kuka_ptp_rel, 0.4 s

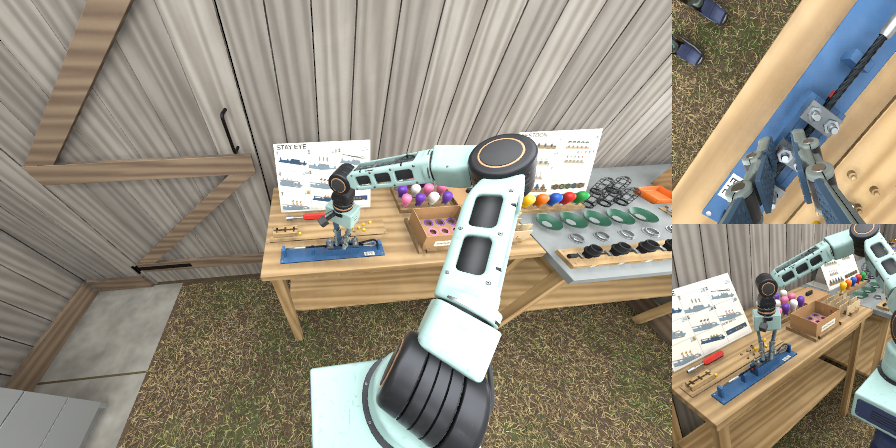R joints 42 64 68 106 -69 63 94, 511 45 81, 1 0 -100, 64 77 1, 18. Torso joints 438. Base. Camera 0 126 725, 68 -8 -73, -12 -99 0

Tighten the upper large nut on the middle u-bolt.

PTP_REL {A1 2.51, A2 4.68, A3 4.24, A4 0.18, A5 -4.52, A6 4.63, A7 -45.22}
SET_torso({t1 1.9})
